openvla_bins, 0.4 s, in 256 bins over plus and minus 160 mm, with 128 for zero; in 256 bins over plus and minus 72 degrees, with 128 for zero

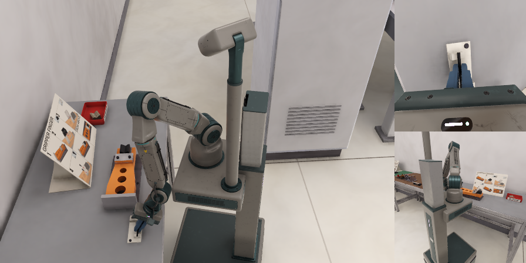R -244 399 1578, -47 74 48, -88 -34 -34, 5. Base. Camera 1356, -4 -75 -66

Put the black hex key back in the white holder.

128 128 129 128 128 128 47 128 128 128
